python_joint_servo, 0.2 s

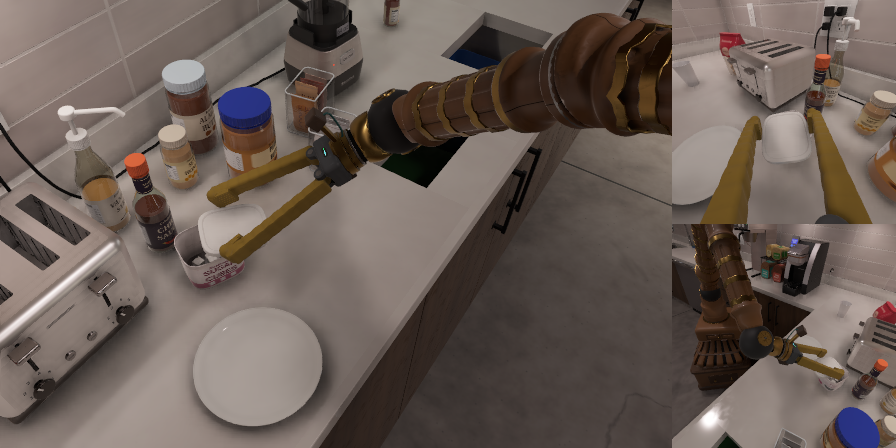R joints -20 35 97 77 60 51, 831 581 123, -6 87 -49, 99 12 8, 94. Camera 196 525 833, 64 -13 -76, -18 -98 1
arm.servo_j([-0.349, 0.615, 1.687, 1.335, 1.045, 0.882])
arm.gripper.move(0.094)

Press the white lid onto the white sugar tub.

arm.servo_j([-0.378, 0.662, 1.569, 1.207, 1.116, 0.936])
arm.gripper.move(0.082)
